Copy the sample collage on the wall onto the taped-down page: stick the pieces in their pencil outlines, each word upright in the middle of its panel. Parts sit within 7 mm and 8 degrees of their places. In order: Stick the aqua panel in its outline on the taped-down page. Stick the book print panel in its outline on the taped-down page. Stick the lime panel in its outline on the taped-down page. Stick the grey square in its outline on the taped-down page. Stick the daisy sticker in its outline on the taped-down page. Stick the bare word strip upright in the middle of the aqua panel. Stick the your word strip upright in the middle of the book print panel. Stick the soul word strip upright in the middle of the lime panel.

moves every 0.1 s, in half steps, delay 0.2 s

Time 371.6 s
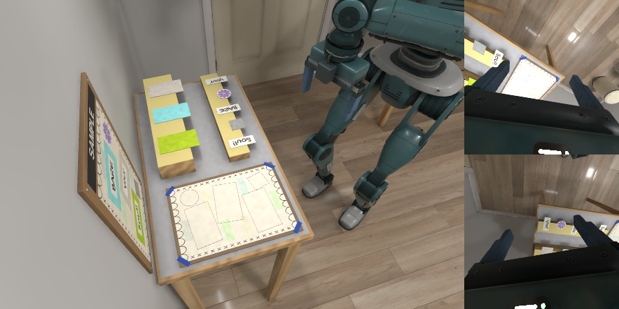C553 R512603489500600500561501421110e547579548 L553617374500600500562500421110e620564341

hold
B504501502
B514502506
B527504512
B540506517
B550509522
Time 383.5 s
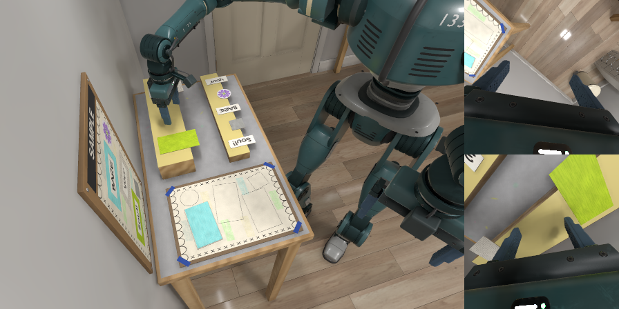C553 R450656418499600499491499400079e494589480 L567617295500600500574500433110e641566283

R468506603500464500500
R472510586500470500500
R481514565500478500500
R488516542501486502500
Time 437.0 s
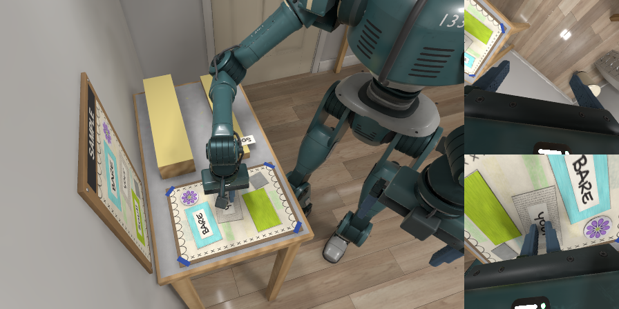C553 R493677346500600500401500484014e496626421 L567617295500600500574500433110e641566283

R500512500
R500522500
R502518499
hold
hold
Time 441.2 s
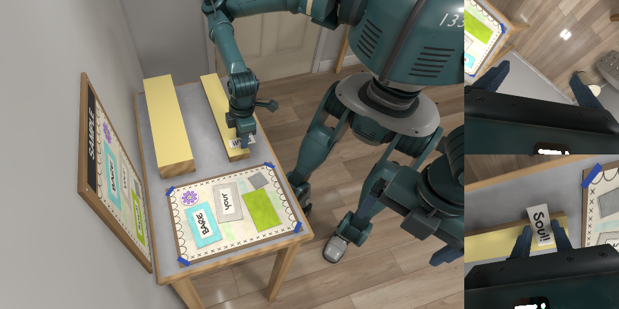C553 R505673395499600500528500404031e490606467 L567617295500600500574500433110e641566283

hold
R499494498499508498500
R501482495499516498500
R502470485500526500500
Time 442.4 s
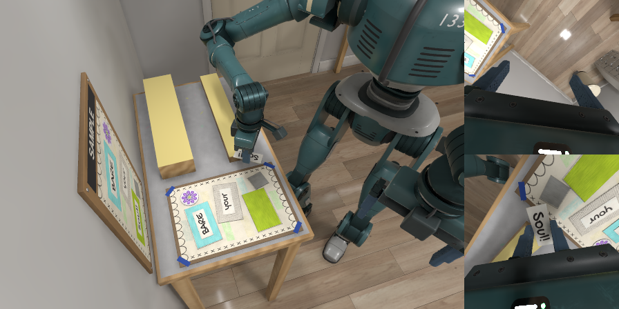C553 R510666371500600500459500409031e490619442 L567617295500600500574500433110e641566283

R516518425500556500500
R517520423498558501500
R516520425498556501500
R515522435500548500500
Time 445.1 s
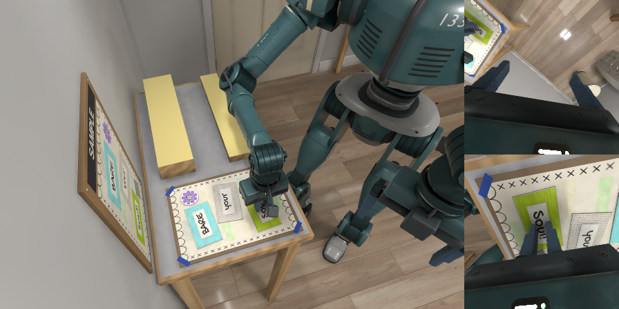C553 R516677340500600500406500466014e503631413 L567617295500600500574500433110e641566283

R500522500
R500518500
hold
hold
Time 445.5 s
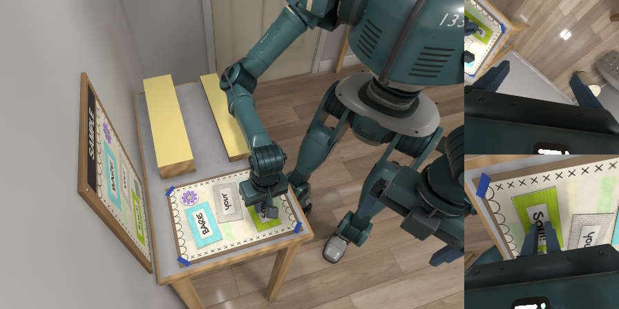C553 R516679340500600500406500466014e503631413 L568617295500600500574500433110e641566283

hold
R500500500
R500482500500500500540
R499454503500500500540
R497432511500500500540e470468501
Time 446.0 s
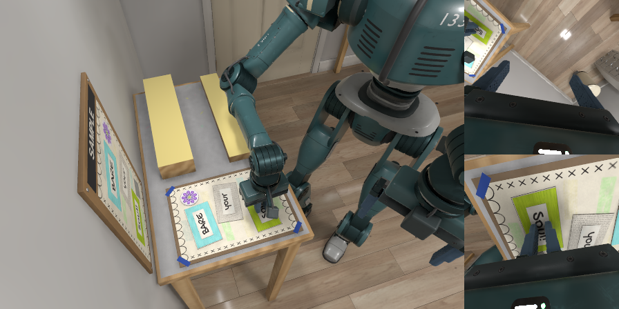C553 R516678340500600500406500466014e503631413 L567617295500600500574500433110e641566283

R493424539500500500540e448448526
R485430572500500500540e434434558
R481448597500500500540e445446587
R482468613502500499540
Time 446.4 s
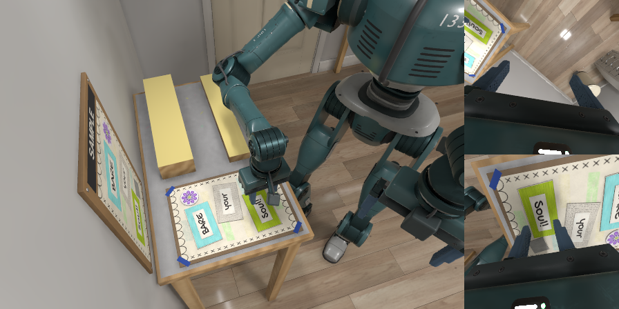C553 R515664346500600500406499466050e493621419 L567617295500600500574500433110e641566283

R482480618502500499540
R479484617502500499537
R477484618
R477484618
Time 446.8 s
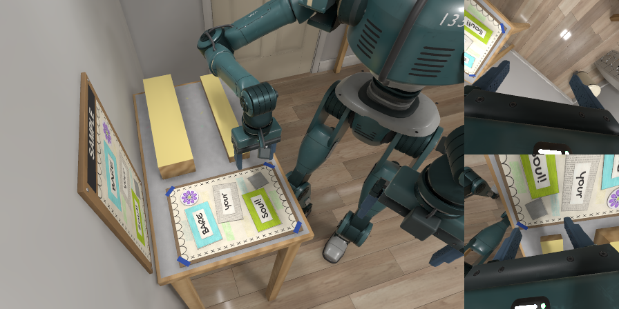C553 R511657370499600499406499466086e487613443 L567617295500600500574500433110e641566283

R479482617
R479482617
R479484617
R481484616
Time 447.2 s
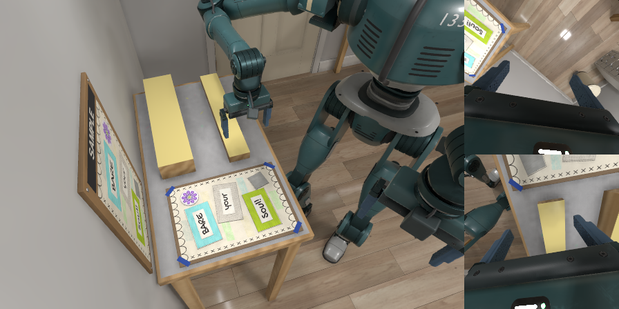C553 R506653396499600500406499466110e490596472 L567617295500600500574500433110e641566283

R483484604
R484486586
R486490562
R491494543
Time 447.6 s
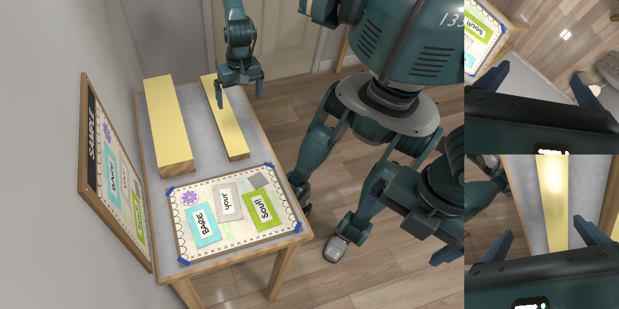C553 R503649419499600500406499466110e503568491 L567617295500600500574500433110e641566283

R494496522
hold
hold
hold
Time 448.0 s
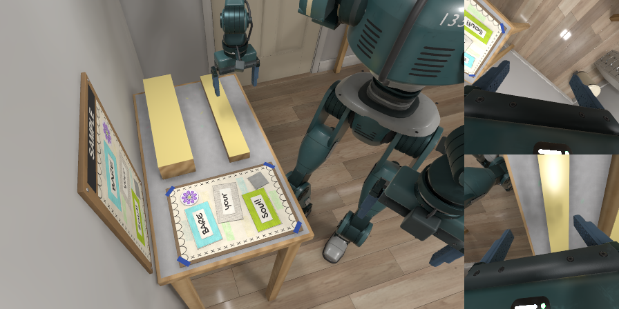C553 R501648427500600500406500465110e508560494 L567617295500600500574500433110e641566283

hold
hold
hold
hold
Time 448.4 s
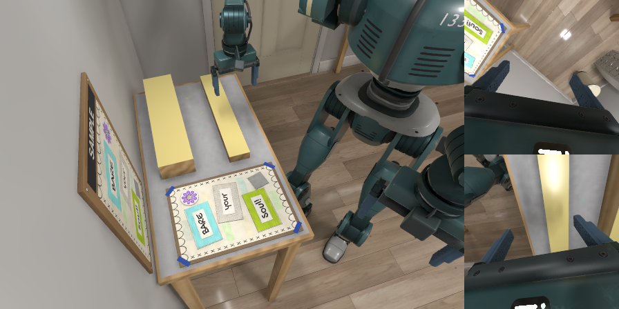C553 R501648427500600500406500466110e508560494 L567617295500600500574500433110e641566283

hold
hold
hold
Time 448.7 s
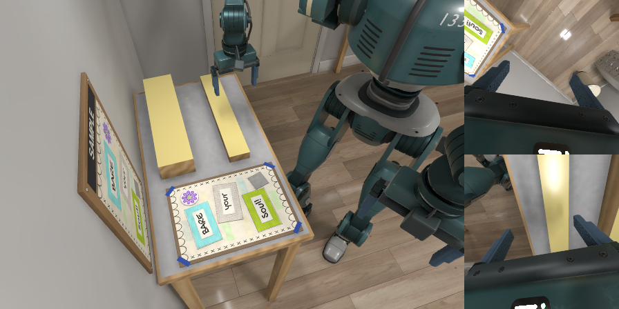C553 R501648427500600500406500466110e508560494 L567617295500600500574500433110e641566283

hold
hold
hold
hold
R501500502
done
